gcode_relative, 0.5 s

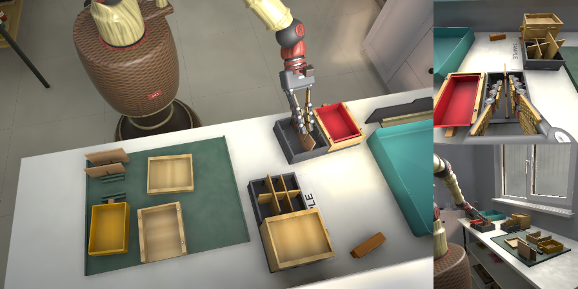R 693 307 95, 73 -22 -65, -28 -96 0, 17. Camera 939 -173 853, -40 25 -88, 55 84 -1

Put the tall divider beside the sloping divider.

G91 G1 X-29.0 Y47.8 Z42.6 A0.1 B0.2 C0.1 S17.0
